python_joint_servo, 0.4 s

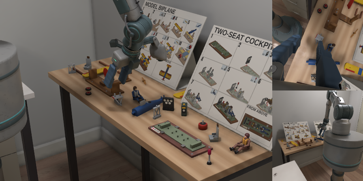R joints 44 56 101 36 46 25, 454 -260 115, 11 48 -87, 99 -17 3, 50. Torso joints 337. Base. Camera -647 -1339 726, 68 62 -39, 66 -75 -4
arm.servo_j([0.762, 0.970, 1.756, 0.628, 0.798, 0.439])
arm.gripper.move(0.050)
torso.move(0.337)
base.move(0.000, 0.000, 0.000)

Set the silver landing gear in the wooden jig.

arm.servo_j([0.719, 1.069, 1.721, 0.813, 0.747, 0.519])
